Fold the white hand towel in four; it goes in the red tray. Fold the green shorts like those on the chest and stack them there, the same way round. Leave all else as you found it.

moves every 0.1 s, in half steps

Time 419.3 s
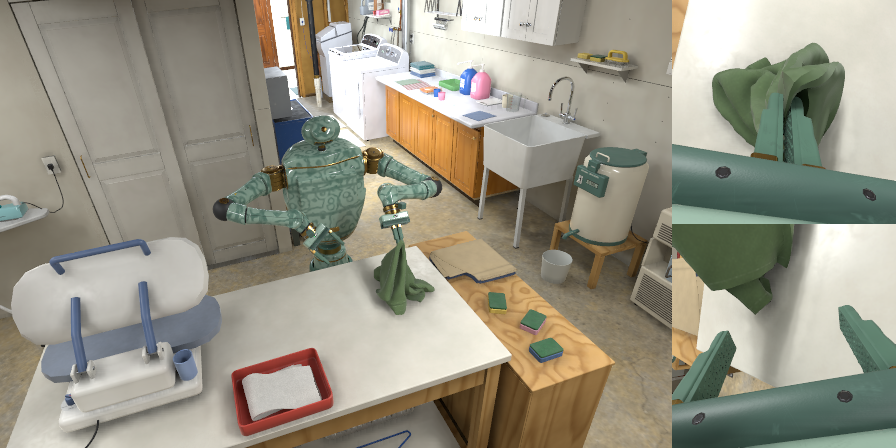C531 R476748613572566478436550443090e367698632 L541737603515575435403500477004e587717684

R474470498521504481500 L487412506496500499500
R476472499519504482500 L487408506494502499500
R478476499518502484500 L489408507492504499500
R478476497518502484500 L489408507492506499500
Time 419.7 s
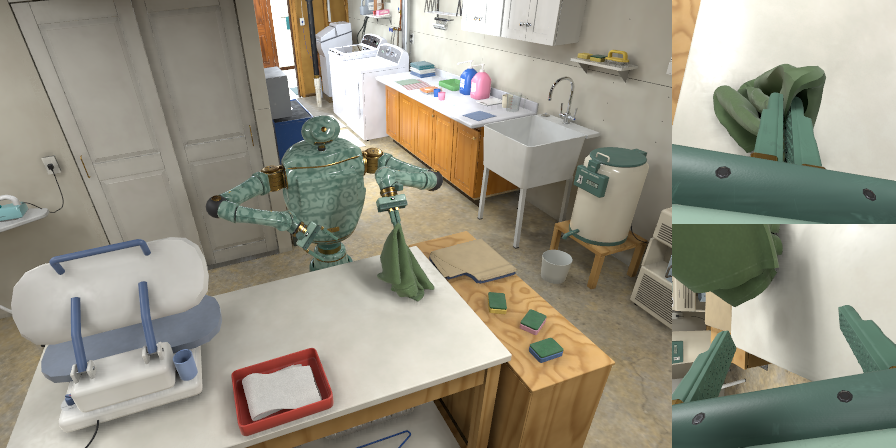C531 R471742613579559485442566453090e359698637 L539718604514571431402500479004e586707680

R480476497516502484500 L487408506492508499500
R482478499514502484500 L487406506490508499500
R482480499514502486500 L487406506488508496500
R482480499514502486500 L487408506488510498500
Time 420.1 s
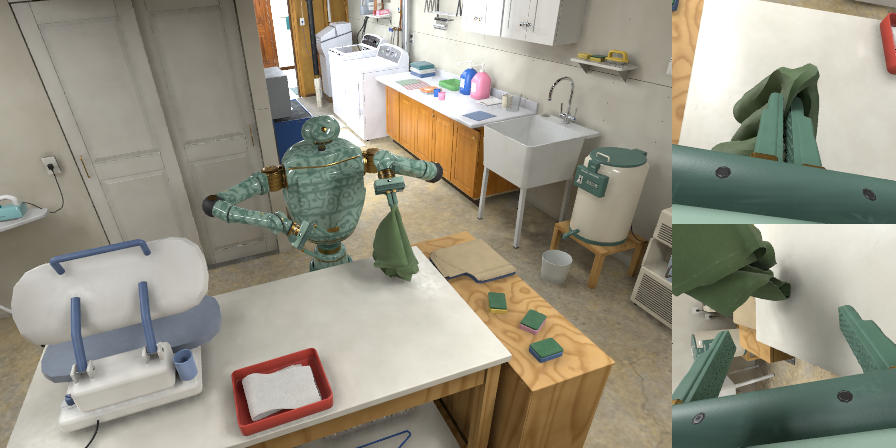C531 R467738612585552489448576460090e353699642 L536701605512567427401500484004e585696679

R482480499516502486500 L487406506488510498500
R482480499514502488500 L487406506488510498500
R482480499514502488500 L487406506488508498500
R484482500514502488500 L487408508488508498500
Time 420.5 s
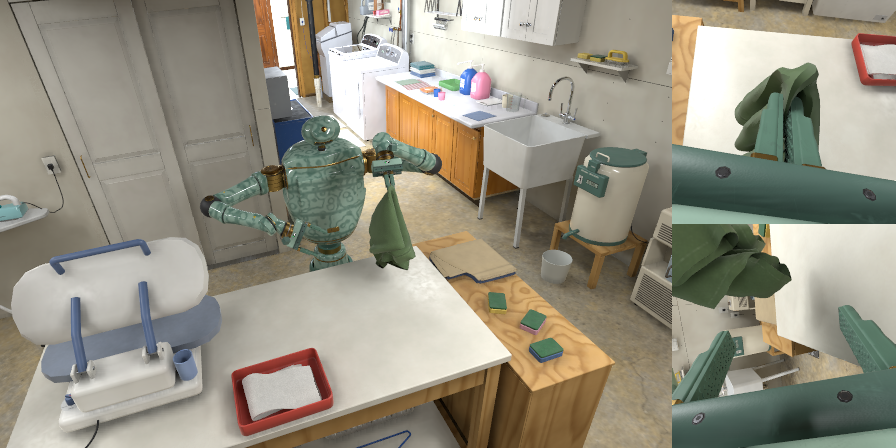C531 R463734612590544494456585471090e349702647 L533679606507560421400500492004e584686678

R484480500514502486500 L487406508488506498500e483462492
R484480500514502488500 L487408508488506500500
R482480497514502488500 L485408506488506500500
R484480498512500488500 L485406506486506500500
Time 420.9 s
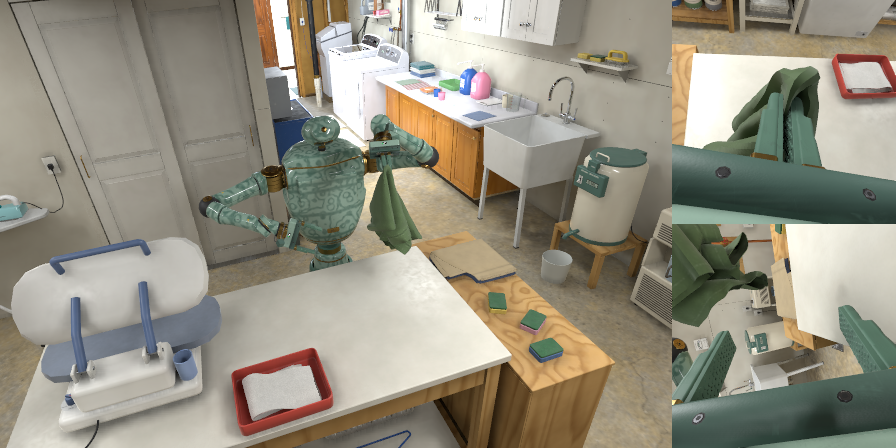C531 R459730611593536496464591481090e346704650 L531660607503554416400500496004e580677677

R484480500512500488500 L485406508486504500500
R484480500512502488500 L485406508486504500500
R484482500514502488500e490518517 L485406508486504498500
R484482498512502488500e492528517 L485408508486506500500
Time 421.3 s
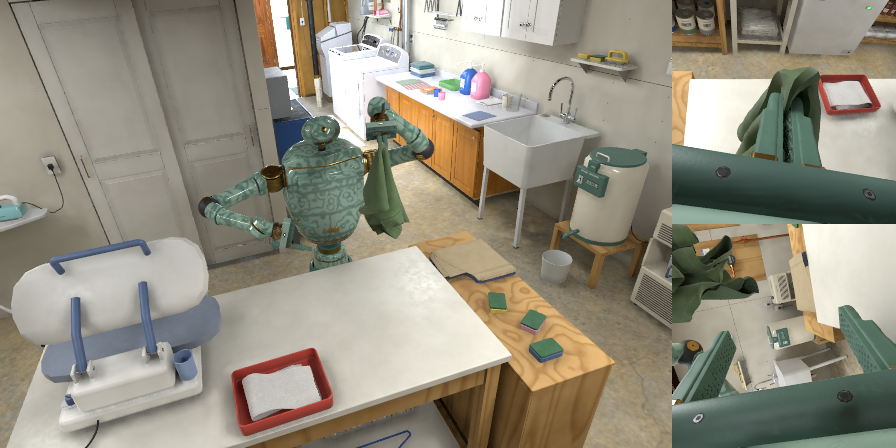C531 R456726611596528499472596490090e344706653 L528640608501546411400500499004e574667676

R484482498512502488500e493530517 L485406508484504500500
R484482498512502490500e494524515 L487406508484504500500
R486482498512502490500e496524514 L486408510484504500500
R488486500509502491500e496520512 L487426508486504500500
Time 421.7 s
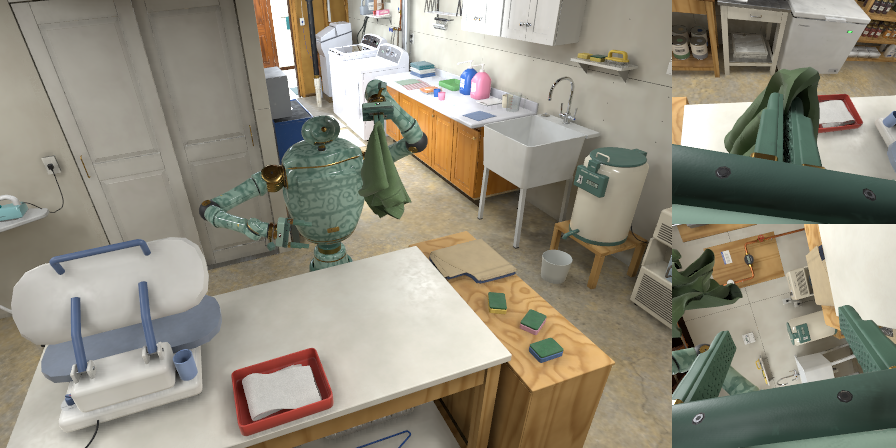C531 R453722610598521499479598497090e343712657 L525623609498538408400500502004e567659676

R492490501507500493500e497512508 L489446507490502501500
R496494499e500504502 L495472503
Re500502502
hold
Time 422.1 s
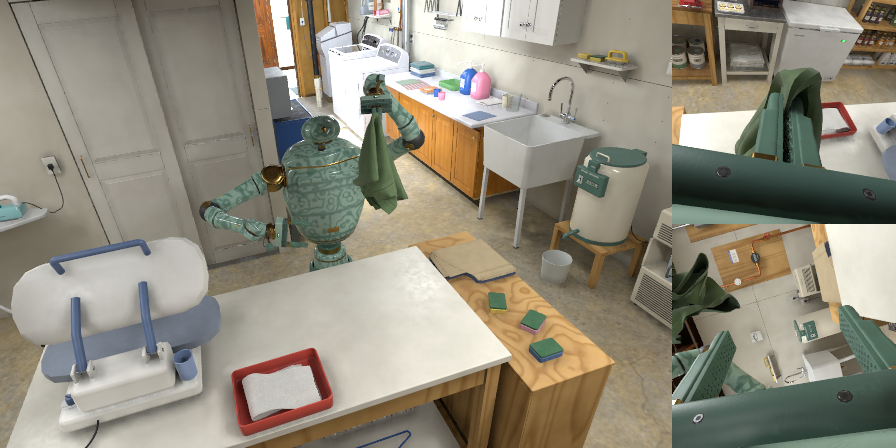C531 R452721610598518500482598500090e343713658 L524616610497535406400500503004e564655676

hold
L500498502498500500500
hold
hold
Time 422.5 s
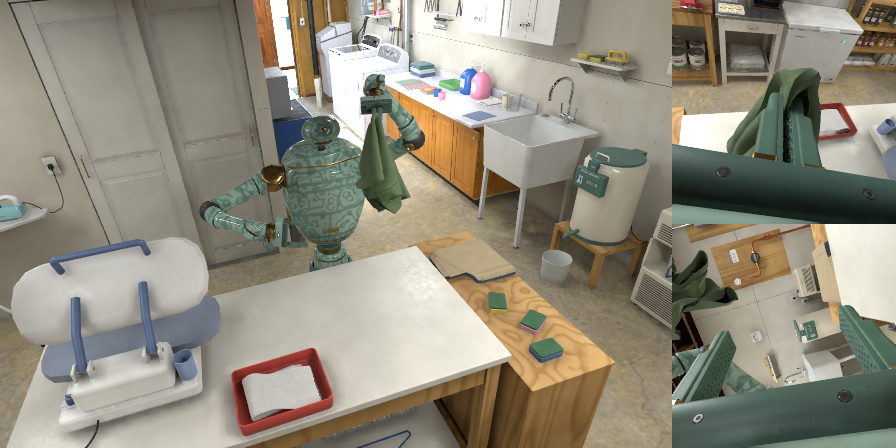C531 R452721610598518500482598500090e343713658 L524616610498534406400500503004e565656676

hold
hold
hold
R499500504
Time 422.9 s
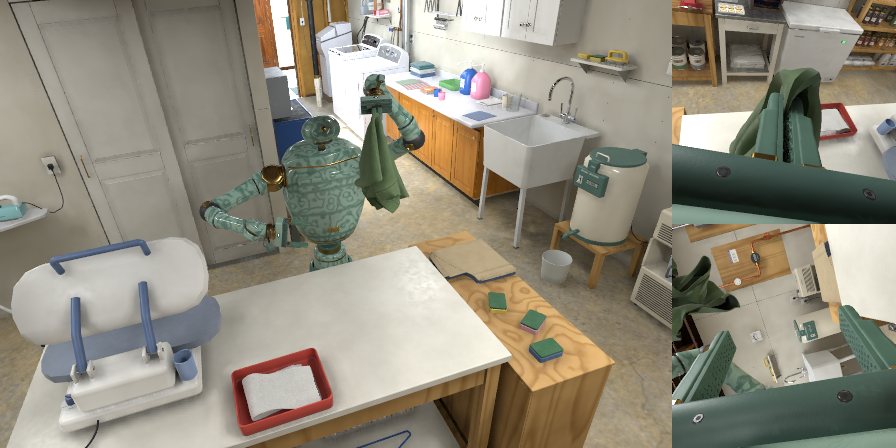C531 R452721610598518500482598500090e343713658 L524616610498534406400500503004e565656676

hold
hold
hold
hold
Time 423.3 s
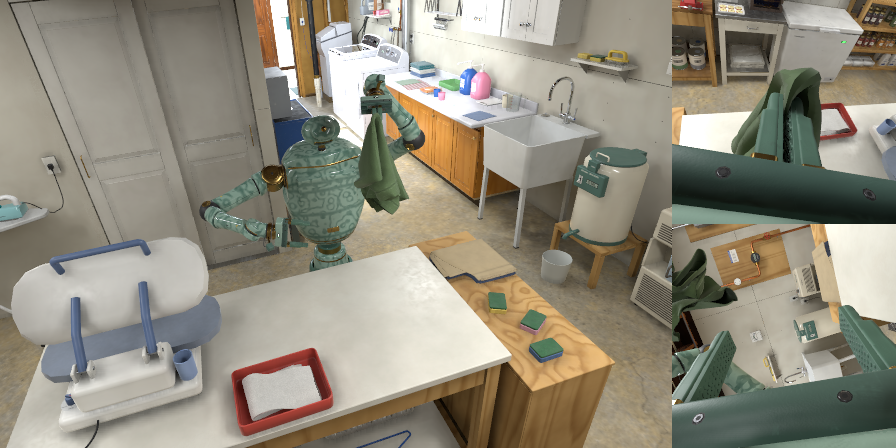C531 R452721610598518500482598500090e343713658 L524616610498534406400500503004e565656676

hold
hold
hold
hold
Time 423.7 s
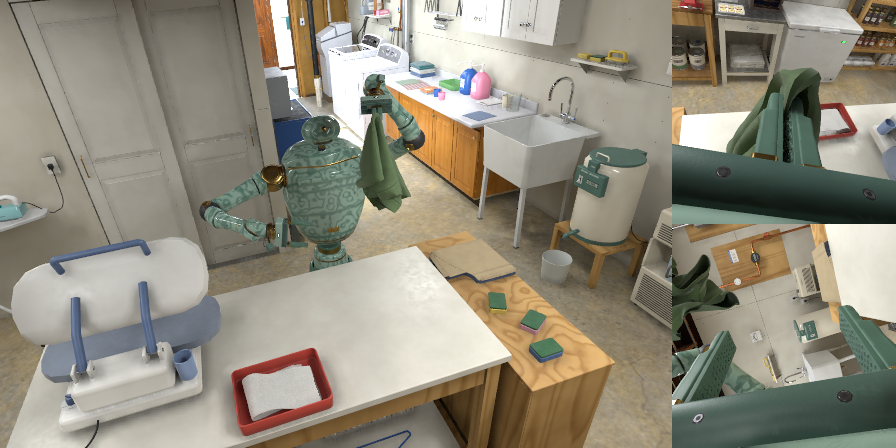C531 R452721610598518500482598500090e343713658 L524616610498534406400500503004e565656676

hold
hold
hold
hold
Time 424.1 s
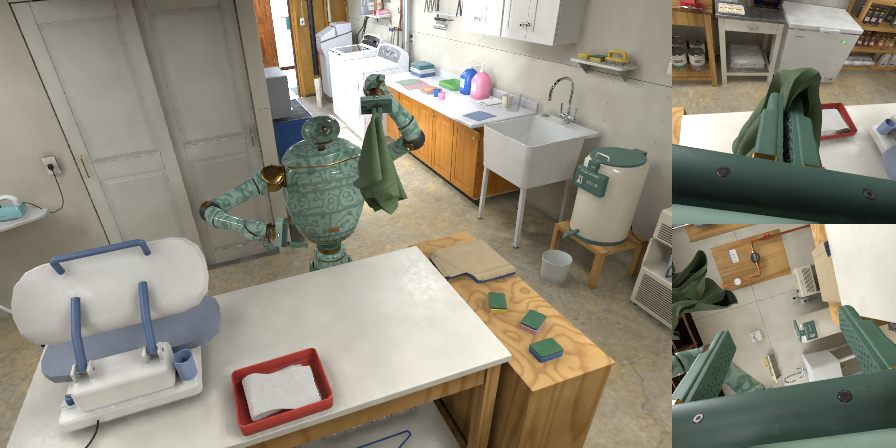C531 R452721610598518500482598500090e343713658 L524616610498534406400500503004e565656676

hold
hold
hold
hold
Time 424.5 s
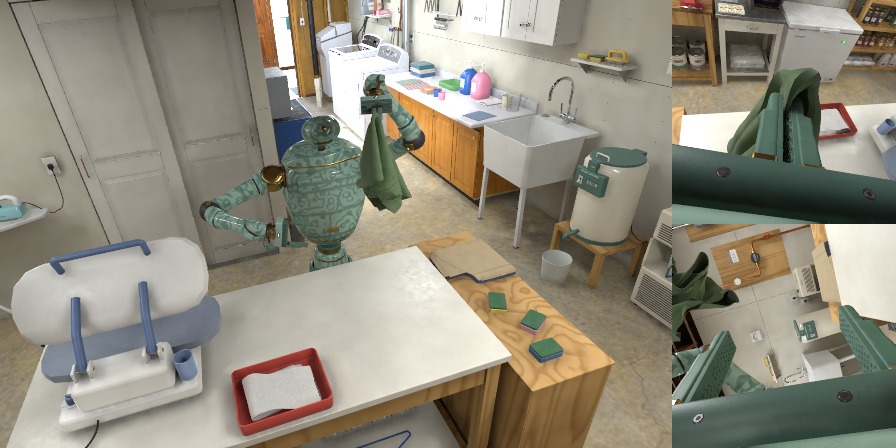C531 R452721610598518500482598500090e343713658 L524616610498534406400500503004e565656676

hold
hold
hold
hold
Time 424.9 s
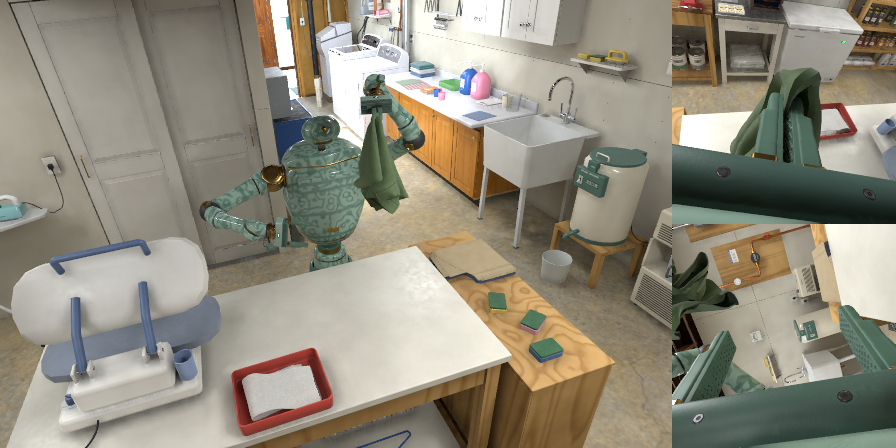C531 R452721610598518500482598500090e343713658 L524616610498534406400500503004e565656676

hold
hold
hold
hold
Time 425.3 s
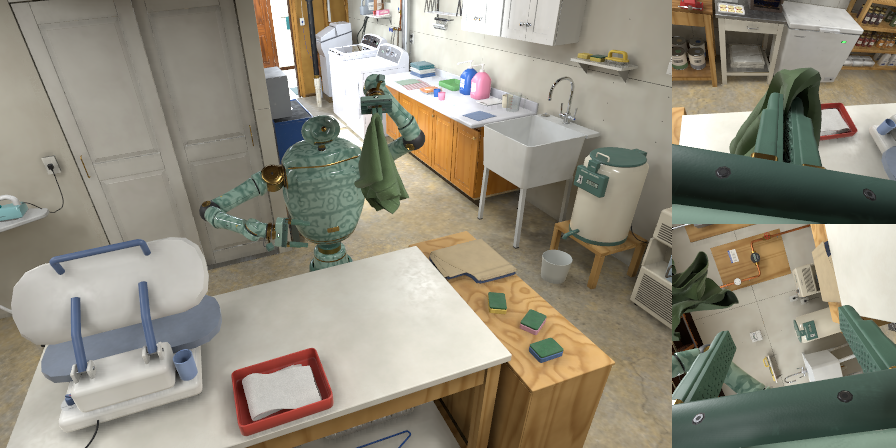C531 R452721610598518500482598500090e343713658 L524616610498534406400500503004e565656676

hold
hold
hold
hold
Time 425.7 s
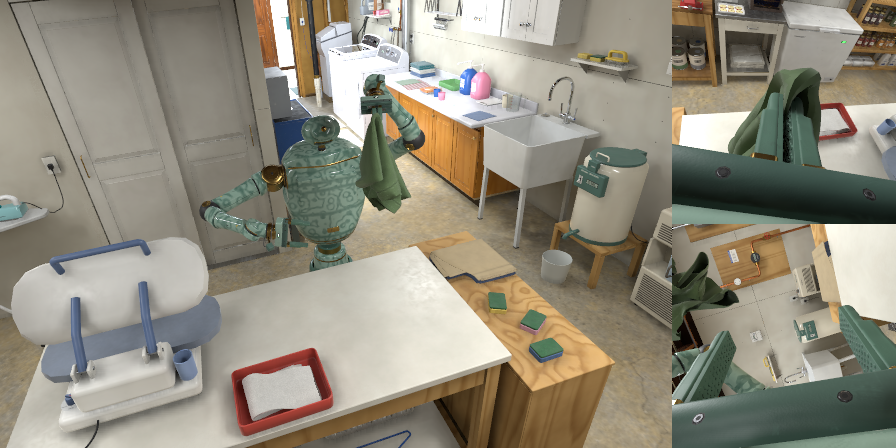C531 R452721610598518500482598500090e343713658 L524616610498534406400500503004e565656676

hold
hold
hold
hold
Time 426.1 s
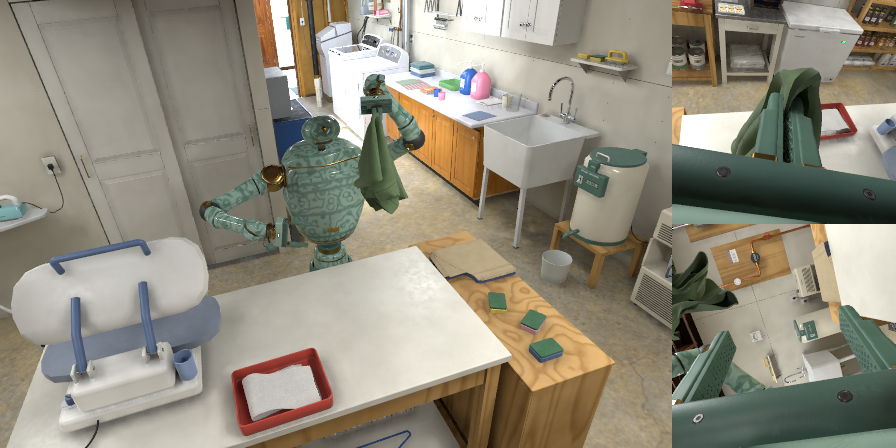C531 R452721610598518500482598500090e343713658 L524616610498534406400500503004e565656676

hold
hold
hold
hold
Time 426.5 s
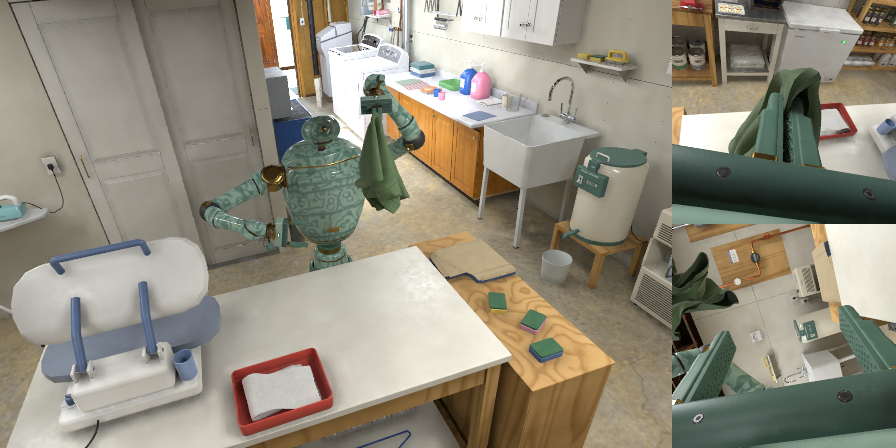C531 R452721610598518500482598500090e343713658 L524616610498534406400500503004e565656676

hold
hold
hold
hold
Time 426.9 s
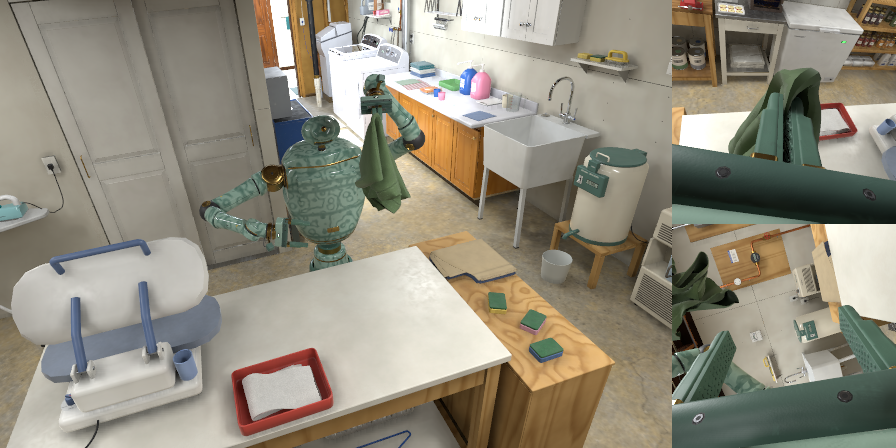C531 R452721610598518500482598500090e343713658 L524616610498534406400500503004e565656676

hold
hold
hold
hold
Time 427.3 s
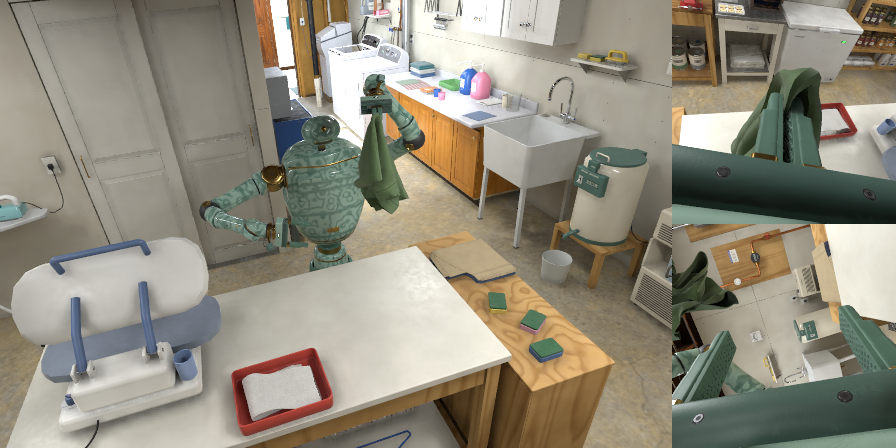C531 R452721610598518500482598500090e343713658 L524616610498534406400500503004e565656676

hold
hold
hold
hold
hold
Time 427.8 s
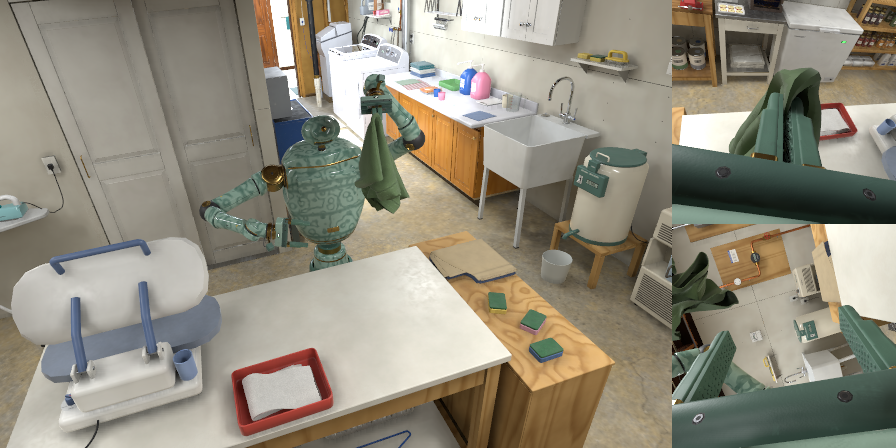C531 R452721610598518500482598500090e343713658 L524616610498534406400500503004e565656676

hold
hold
hold
hold
hold
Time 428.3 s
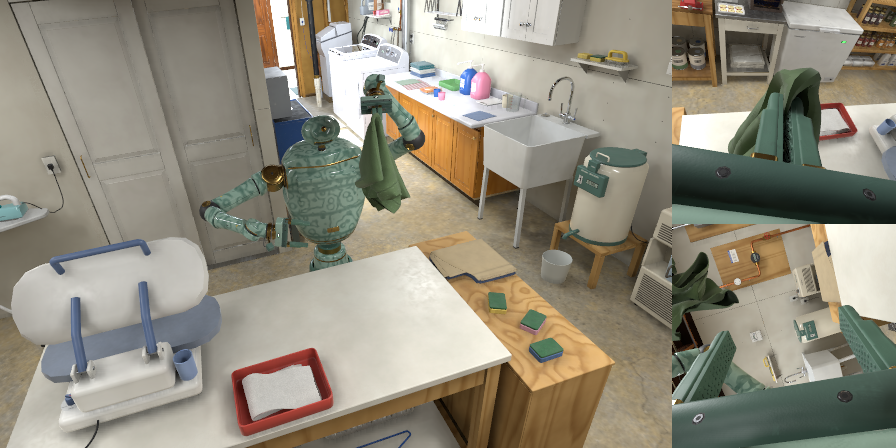C531 R452721610598518500482598500090e343713658 L524616610498534406400500503004e565656676

hold
hold
hold
hold
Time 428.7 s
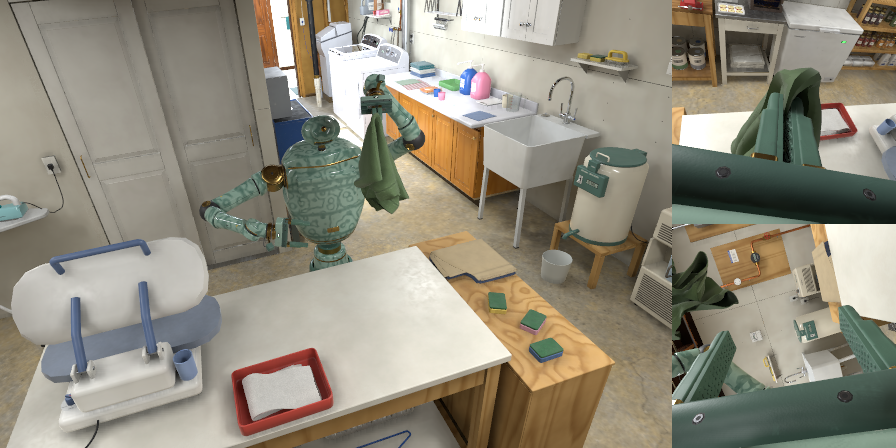C531 R452721610598518500482598500090e343713658 L524616610498534406400500503004e565656676

hold
hold
L497504495
L493512491500500500500
L488524484502502500500
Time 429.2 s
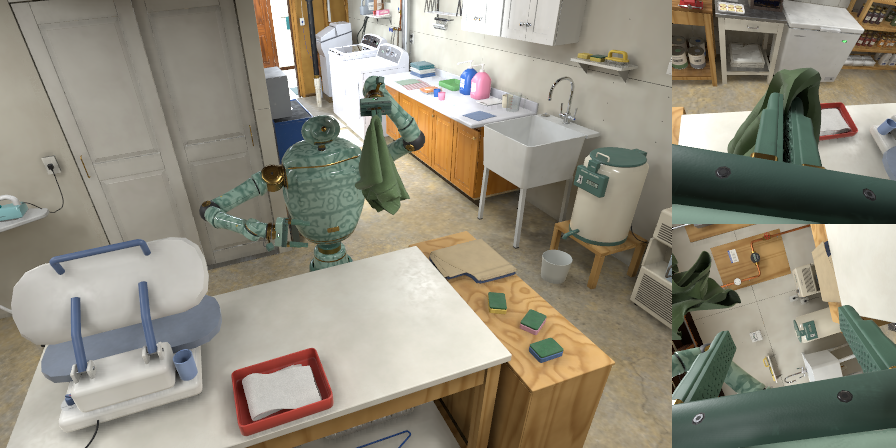C531 R452721610598518500482598500090e343713658 L523618608498534406400500503004e564656675

L487530478504502501500
L485534476504500501500
L485532476504500501500e489516480
L483532477504500501500e489518480
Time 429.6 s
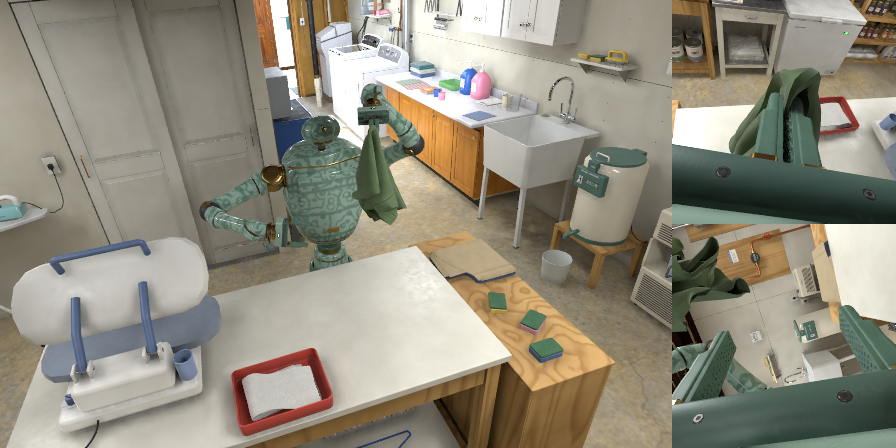C531 R452721610598518500482598500090e343713658 L520626603497538408400500503004e563660672

L483532475504500501500e490518482
L485534476504500499500e492516485
L485532478504502499500e492518485
L485532478504502501500
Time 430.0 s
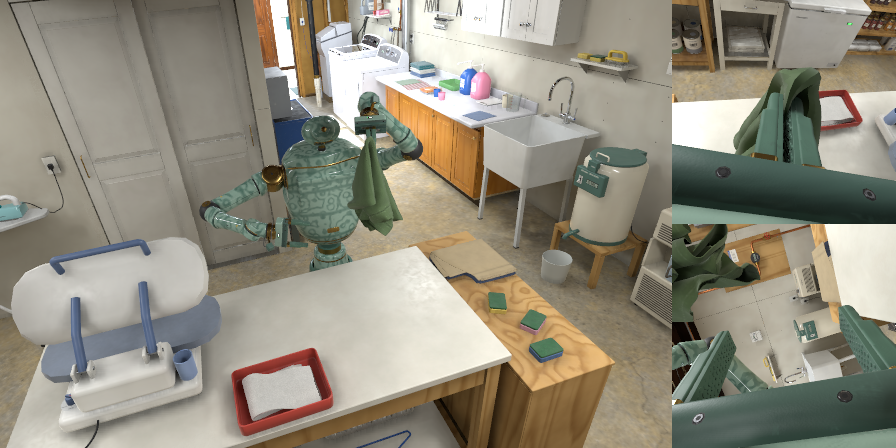C531 R452721610598518500482598500090e343714658 L516633597497541409400500503004e561664668

L485532478504500501500
L485532478504500501500
L485532478504500501500
L485532478504500501500
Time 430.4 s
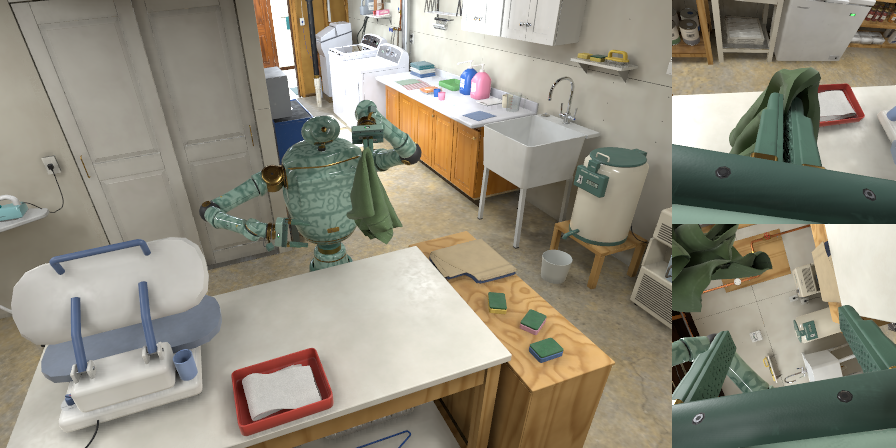C531 R452721610598518500482598500090e343714658 L513640592497545411400500503004e559667665

L485532478
L488526482502502500500
L492516489502502500500
L497506495
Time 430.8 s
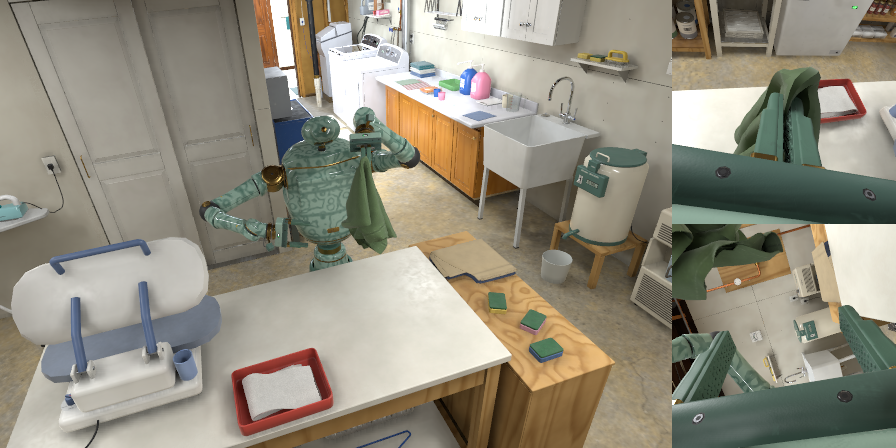C531 R452721610598518500482598500090e343714658 L511646588497547412400500503004e558670663

L498500500
hold
hold
hold
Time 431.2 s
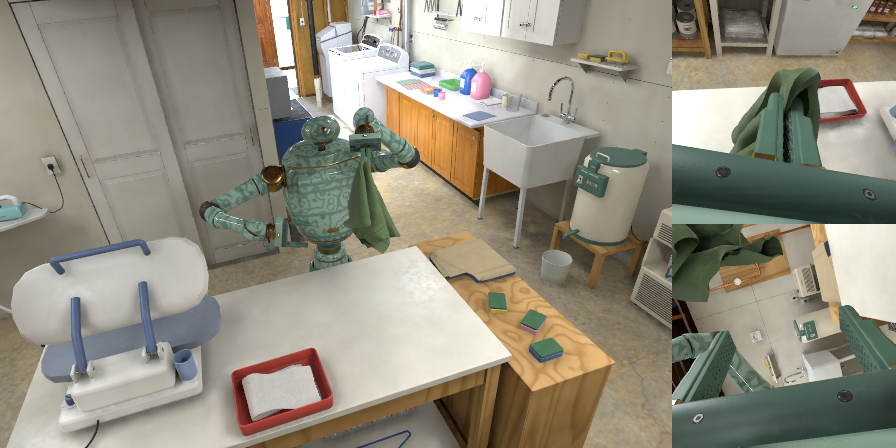C531 R452721610598518500482598500090e343714658 L511646588497547412400500503004e557670663

hold
hold
hold
hold
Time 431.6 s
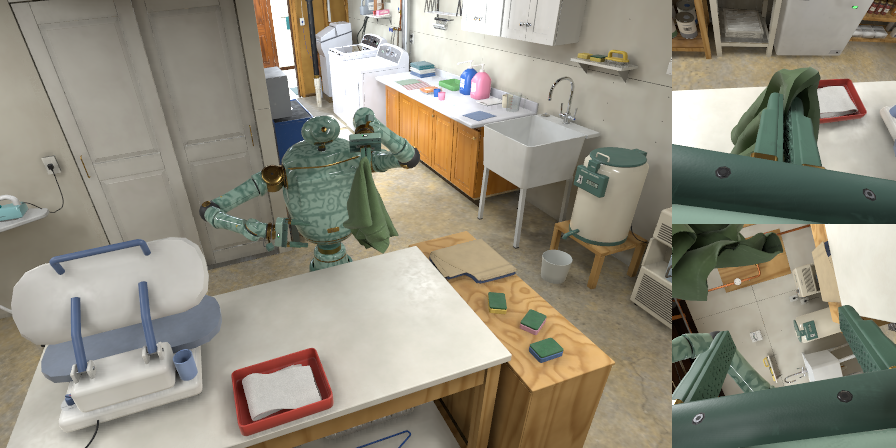C531 R452721610598518500482598500090e343714658 L511646588497547412400500503004e558670663

hold
hold
hold
hold
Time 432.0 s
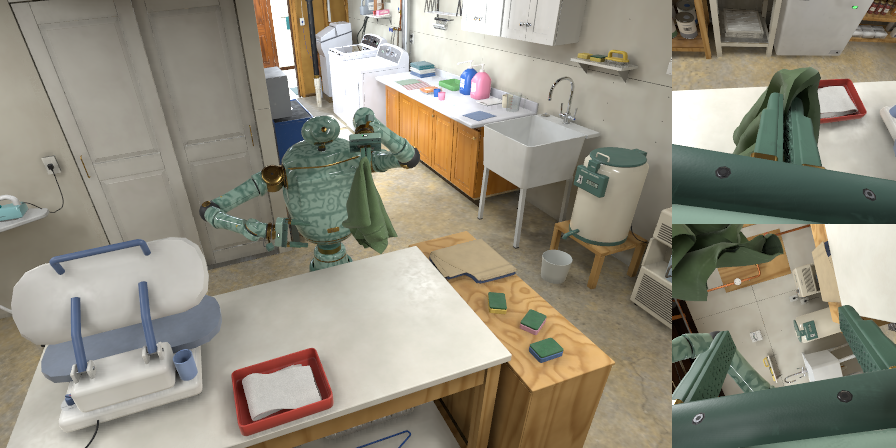C531 R452721610598518500482598500090e343714658 L511646588497547412400500503004e558670663

hold
hold
hold
hold
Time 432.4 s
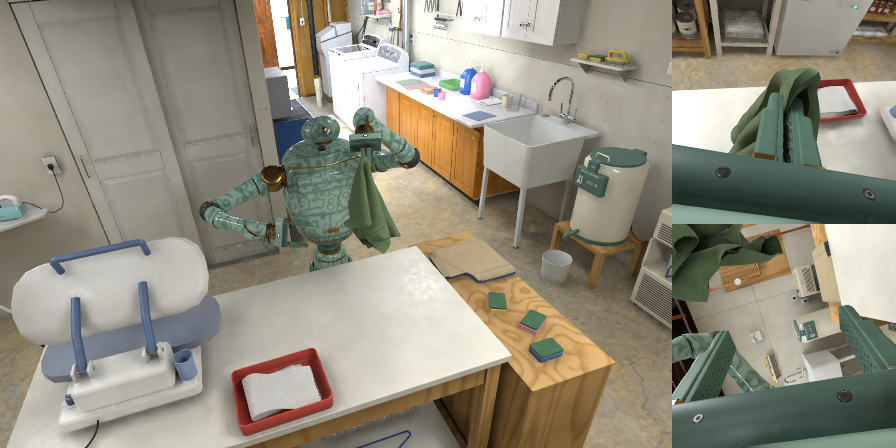C531 R452721610598518500482598500090e343714658 L511646588497547412400500503004e558670663

hold
hold
hold
hold
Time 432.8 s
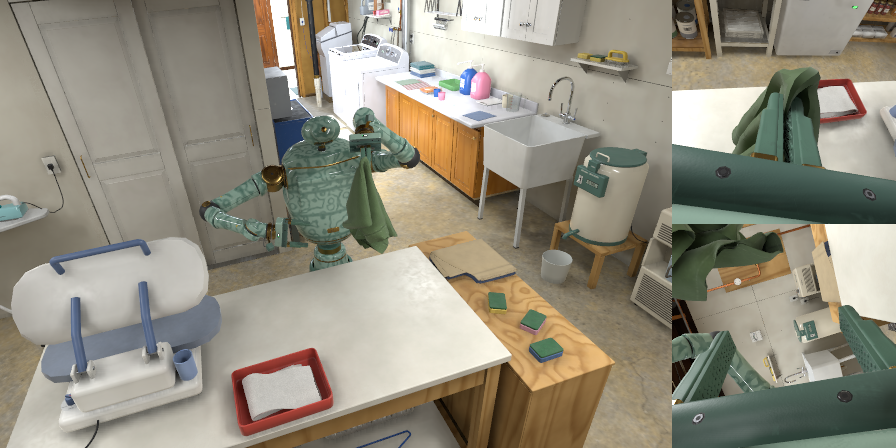C531 R452721610598518500482598500090e343714658 L511646588497547412400500503004e558670663

hold
hold
hold
hold
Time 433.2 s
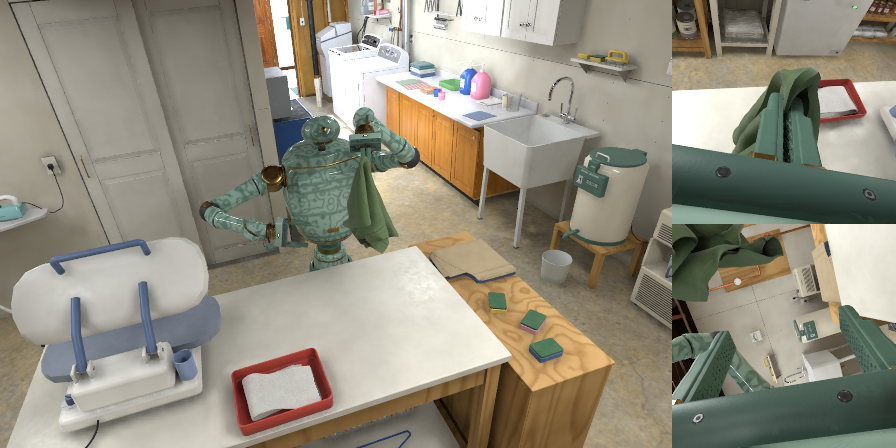C531 R452721610598518500482598500090e343714658 L511646588497547412400500503004e558670663

hold
hold
hold
hold
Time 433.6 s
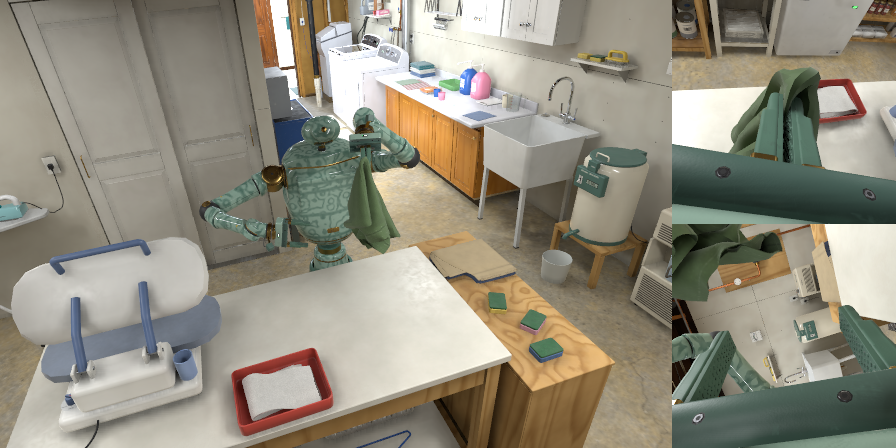C531 R452721610598518500482598500090e343714658 L511646588497547412400500503004e558670663

hold
hold
hold
hold
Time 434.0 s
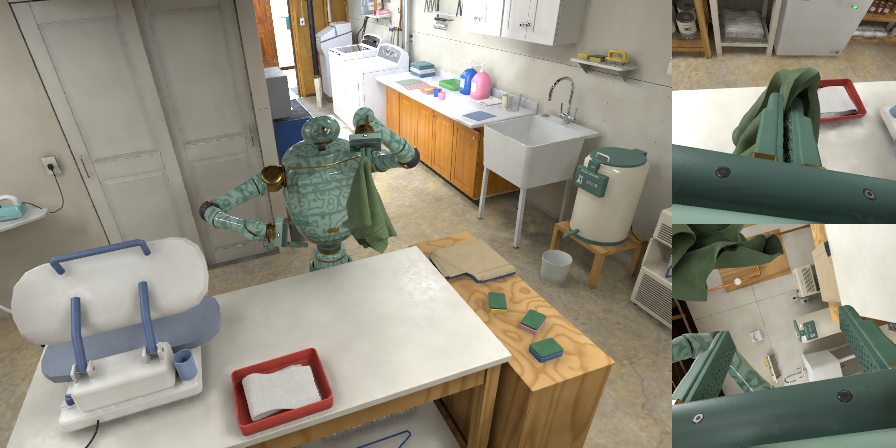C531 R452721610598518500482598500090e343714658 L511646588497547412400500503004e558670663

hold
hold
hold
hold
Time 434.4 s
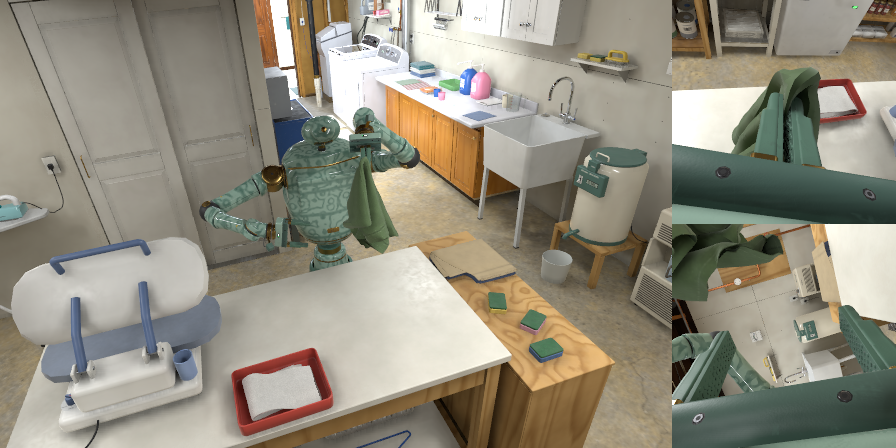C531 R452721610598518500482598500090e343714658 L511646588497547412400500503004e558670663

hold
hold
hold
hold
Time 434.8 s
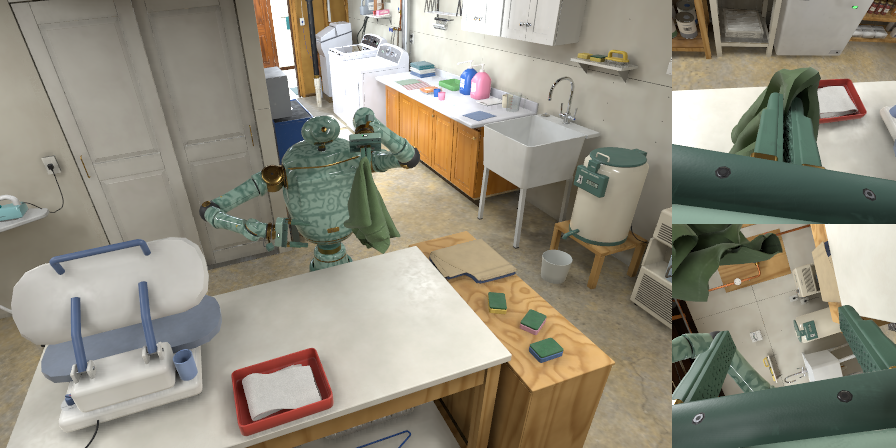C531 R452721610598518500482598500090e343714658 L511646588497547412400500503004e558670663

R508500497508502499470
R516500490517504496500
R524502485523504495500
R531504480529506494500
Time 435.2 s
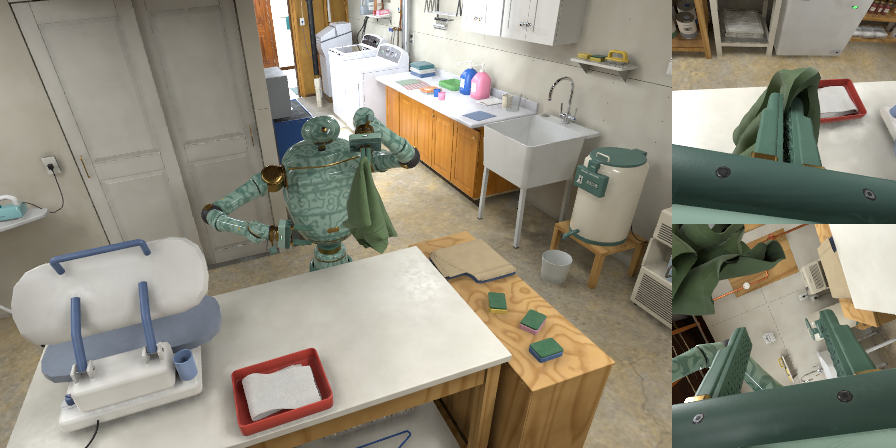C531 R455722608599516500485598511060e345716655 L511646588497547412400500503004e558670663

R533504478533506493500
R533506480535506493500
R531504480535506493500
R531504480533508493500
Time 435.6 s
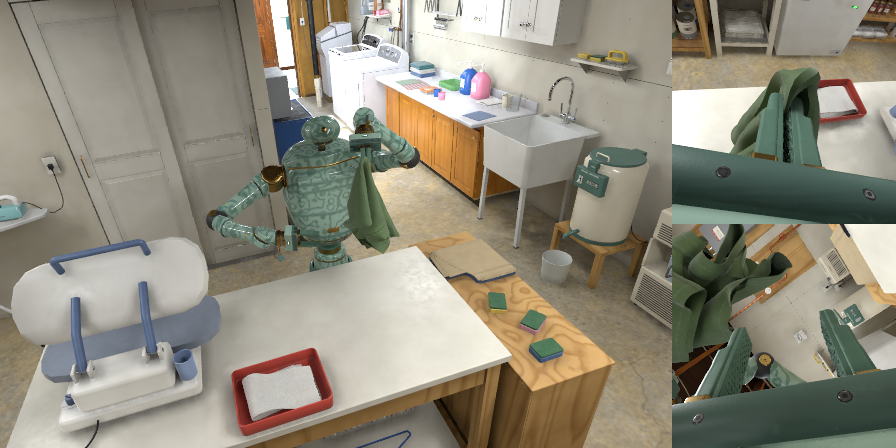C531 R463723603600510499491592539060e351720650 L511646588497547412400500503004e557670663

R531504480533508493500
R531504480535506493500
R529504480535506493500
R529504480533508493500
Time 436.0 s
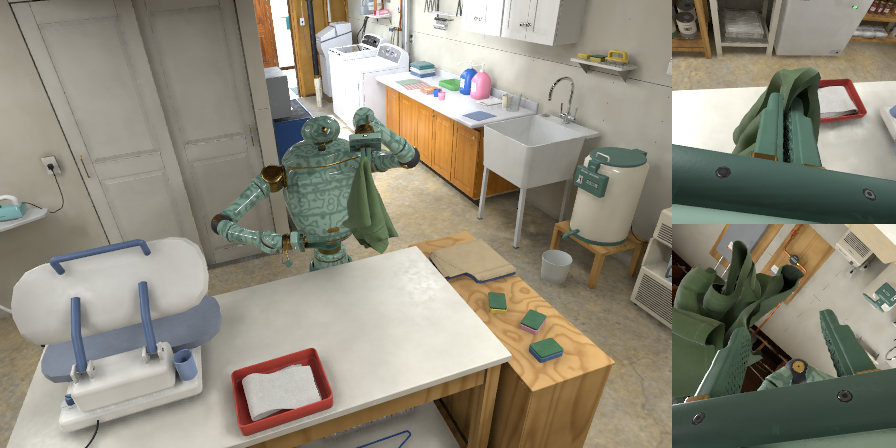C531 R468724599600506497497580559060e356723645 L511646588497547412400500503004e557670663

R531504482533508493500
R531504482533506493500
R529504480533506493500e525500481
R529504478535506495500e525500481
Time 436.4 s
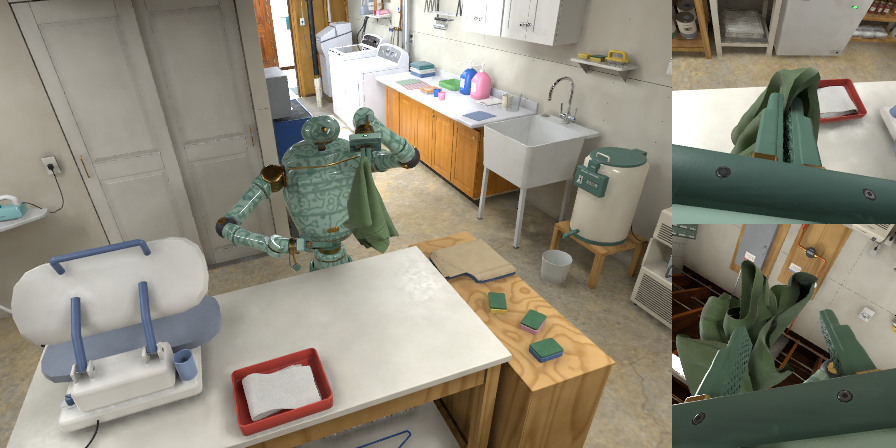C531 R475725594600501493504563578060e362725641 L511646588497547412400500503004e558670663

R529504480535506495500e527504482
R529504480533506493500e527508484
R529504480533508493500
R531504480533508493500
